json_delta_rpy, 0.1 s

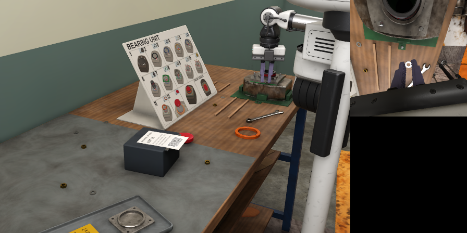R 614 -269 953, 0 0 -100, -74 -67 0, 14. Base. Camera -245 845 1360, 72 -58 -38, -63 -78 0

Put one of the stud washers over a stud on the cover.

{"arm": {"position": {"x": 3.0, "y": -12.7, "z": 4.6}, "rotation": {"roll": 0.0, "pitch": 0.0, "yaw": 4.2}, "grip": 0.10}}
